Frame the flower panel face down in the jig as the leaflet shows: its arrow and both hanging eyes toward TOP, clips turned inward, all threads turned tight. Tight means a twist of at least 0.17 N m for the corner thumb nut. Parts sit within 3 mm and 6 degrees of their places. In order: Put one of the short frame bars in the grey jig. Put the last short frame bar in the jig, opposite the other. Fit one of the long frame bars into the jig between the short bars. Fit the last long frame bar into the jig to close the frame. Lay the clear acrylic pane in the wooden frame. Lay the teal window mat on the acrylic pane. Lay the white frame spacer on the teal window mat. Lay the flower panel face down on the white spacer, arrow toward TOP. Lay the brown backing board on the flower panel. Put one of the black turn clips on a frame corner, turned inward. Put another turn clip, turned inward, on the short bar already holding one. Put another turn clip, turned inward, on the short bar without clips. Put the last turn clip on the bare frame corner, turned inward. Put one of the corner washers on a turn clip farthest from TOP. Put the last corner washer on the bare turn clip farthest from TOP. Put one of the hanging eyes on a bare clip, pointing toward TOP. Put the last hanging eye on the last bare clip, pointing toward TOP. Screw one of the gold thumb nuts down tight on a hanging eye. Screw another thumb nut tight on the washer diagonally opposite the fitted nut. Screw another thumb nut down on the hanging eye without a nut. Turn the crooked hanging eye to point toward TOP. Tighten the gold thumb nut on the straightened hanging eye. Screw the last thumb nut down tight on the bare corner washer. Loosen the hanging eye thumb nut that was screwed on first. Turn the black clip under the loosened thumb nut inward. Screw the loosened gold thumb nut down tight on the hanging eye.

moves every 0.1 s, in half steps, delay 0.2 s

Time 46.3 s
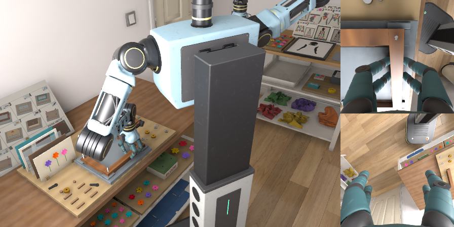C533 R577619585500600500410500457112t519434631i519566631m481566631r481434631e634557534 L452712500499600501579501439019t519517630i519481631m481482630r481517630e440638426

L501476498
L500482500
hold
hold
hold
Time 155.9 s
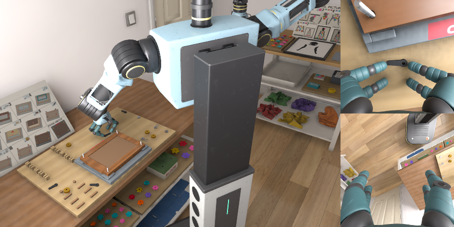C533 R577619585500600500410500457112t519434631i519566631m481566631r481434631e634558534 L412722548500600500424500435034t519525609i519475610m481475610r481525610e428637479

L501502498
L501504498
L500504500
L500504500
L501504498
L501500498
hold
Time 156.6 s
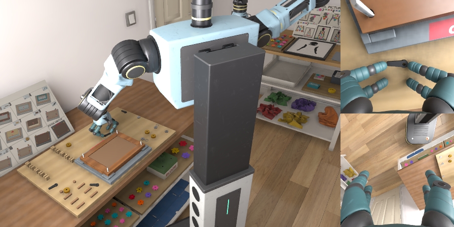C533 R577619585500600500410500457112t519434631i519566631m481566631r481434631e634558534 L412722548500600500424500435034t519525609i519475609m481475609r481525609e428637480

hold
hold
Lm500499501
hold
Li500499501
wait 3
Lt500496500i500504500m500504500r500496500
Lt500495500r500495500
Lm500504500
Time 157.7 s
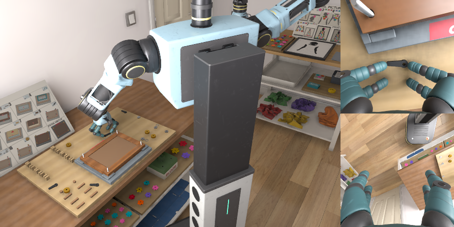C533 R577619585500600500410500457112t519434631i519566631m481566631r481434631e634558534 L412722548500600500424500435034t519525609i519475610m481475610r481525609e428637480

L499500497t500499499i500501499m500501499r500499499
Lt500498498i500504498m500503498r500497498
Li500504498m500503498
Lt500497499i500504498m500505498r500496498
hold
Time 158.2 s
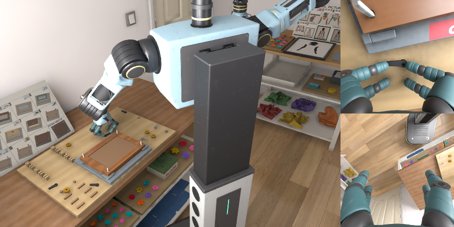C533 R577619585500600500410500457112t519434631i519566631m481566631r481434631e634558534 L412722548500600500424500435027t519521609i519478609m481479609r481521609e428637480

hold
Lt500497499i500504498
Lr500499500
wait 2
L501494498502502501500
L501486498502508501500
L501468498500528500500
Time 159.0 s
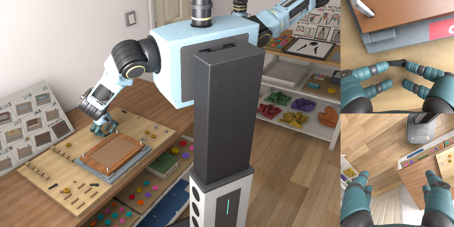C533 R577619585500600500410500457112t519434631i519566631m481566631r481434631e634558534 L412722548500600500424500435026t519520608i519478609m481484607r481516607e428637480

L499452497500550500500
L499438497500580500500
L503434497500602500500
L514438490498618499500
L527450482498624499500
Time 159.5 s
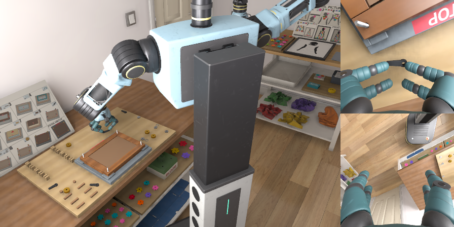C533 R577619585500600500410500457112t519434631i519566631m481566631r481434631e634558534 L412715548499600500410500457026t519520608i519478609m481484607r481516607e424635476

L547466471498626499500
L563482462499626497500
L576492454499626497500
L582498451499626497500
L579502452498618499500
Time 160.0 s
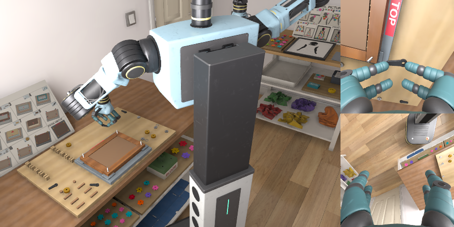C533 R577619585500600500410500457112t519434631i519566631m481566631r481434631e634558534 L419705544499600500411499546026t519520608i519478609m481484607r481516607e417629470

L569506458498604499500
L551506468499578497500
L535506478499550497500
L516504489501526498500
L508502494
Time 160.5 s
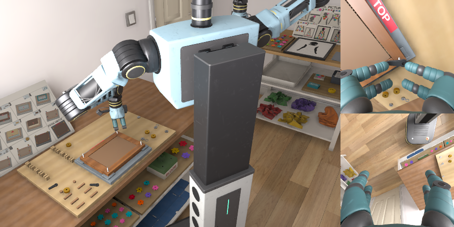C533 R577619585500600500410500457112t519434631i519566631m481566631r481434631e634558534 L435705535499600500474500597026t519520608i519478609m481484607r481516607e415627465

hold
L501500498
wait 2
L499502497
L496504499
L492506497
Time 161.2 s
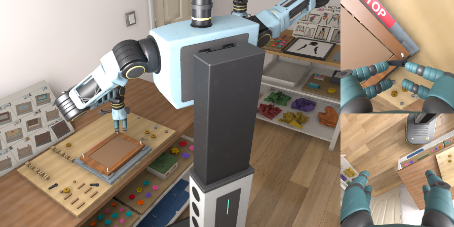C533 R577619585500600500410500457112t519434631i519566631m481566631r481434631e634558534 L437706534500600500486500599026t519520608i519478609m481484607r481516607e415627464

L492506499500498500500
L492506497
L496508499
L496510499
L498512499
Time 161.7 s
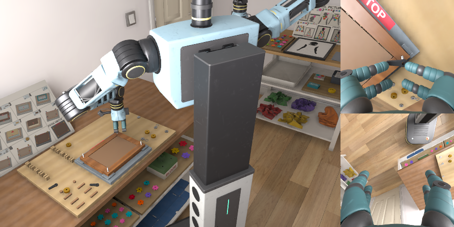C533 R577619585500600500410500457112t519434631i519566631m481566631r481434631e634558534 L436707534500600500485500599026t519520608i519478609m481484607r481516607e415627465

L501512498
L501512498
L501512498
L499510497
L501510498
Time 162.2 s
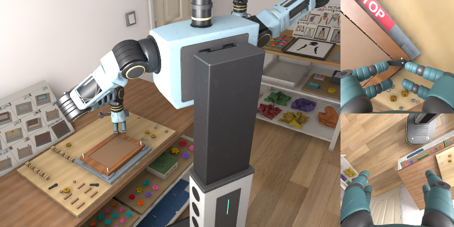C533 R577619585500600500410500457112t519434631i519566631m481566631r481434631e634558534 L436710534500600500485500599026t519520608i519478609m481484607r481516607e416628465

L501510498
L501510498
L501510498
hold
hold
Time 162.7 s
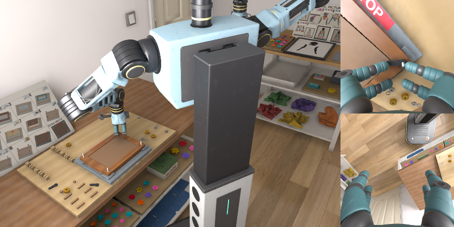C533 R577619585500600500410500457112t519434631i519566631m481566631r481434631e634558534 L436712534500600500485500599026t519520608i519478609m481484607r481516607e416629465

L501500498
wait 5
L499498497i500503500
Lt500499500i500501500
Lt500502500i500499500m500498500r500502500
L501498498t500504500i500497500m500496500r500504500
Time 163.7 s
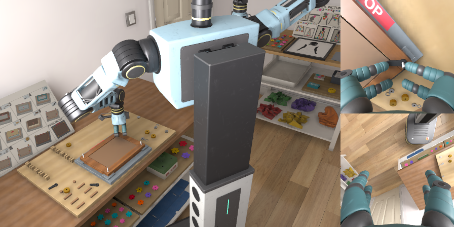C533 R577619585500600500410500457112t519434631i519566631m481566631r481434631e634558534 L436713534500600500485500599026t519520608i519478608m481484607r481516607e417629466

Lt500505501i500496501m500495500r500505500
Lt500503501i500498501m500494502r500506502
Lm500495502r500505502
L499498497m500496502r500504502
L499492497
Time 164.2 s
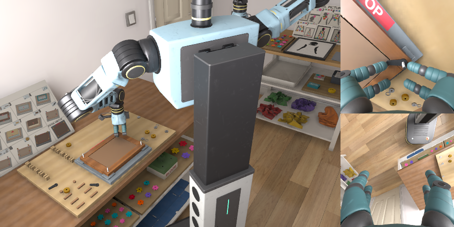C533 R577619585500600500410500457112t519434631i519566631m481566631r481434631e634558534 L436713534500600500485500599033t519525609i519475609m481479607r481521607e416629465

L499482497m500498501r500502501
L501460498
L501440498
L501422498
L501418498
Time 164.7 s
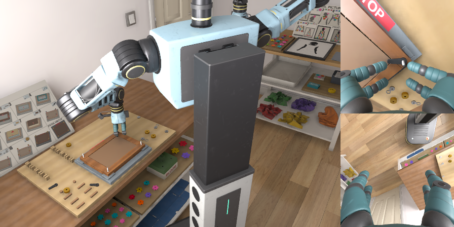C533 R577619585500600500410500457112t519434631i519566631m481566631r481434631e634558534 L436710534500600500485500599033t519525609i519475610m481475609r481525609e415628465

L501430498
L501448498
L498470499
hold
hold
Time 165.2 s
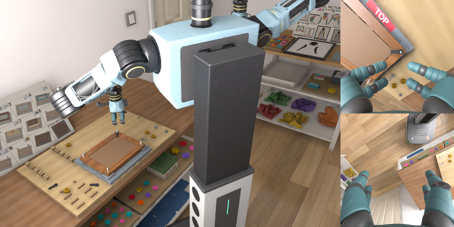C533 R577619585500600500410500457112t519434631i519566631m481566631r481434631e634558534 L436694534500600501485499599033t519525609i519475610m481475610r481525610e411623463

L501500498
hold
hold
L504498501500502500500e506510502
L508496507502504501500e517526499
L511496512502506501500e534548492
